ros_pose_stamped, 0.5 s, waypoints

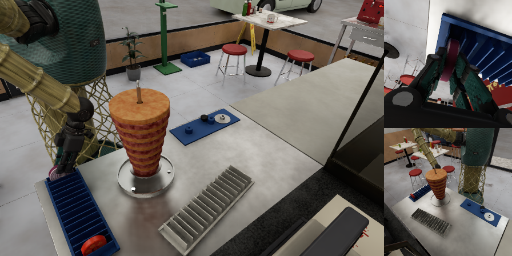R 433 -487 73, -21 -40 -89, 89 -46 -1, 18. Camera 1090 -872 744, -31 73 -60, 90 42 5
pose: {position: {x: 0.4328, y: -0.4870, z: 0.0732}, orientation: {x: 0.832, y: 0.505, z: -0.199, w: 0.117}}
gripper: {position: 0.0176}

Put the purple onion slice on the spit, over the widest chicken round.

pose: {position: {x: 0.4378, y: -0.4860, z: 0.1229}, orientation: {x: 0.834, y: 0.499, z: -0.196, w: 0.130}}
gripper: {position: 0.0164}
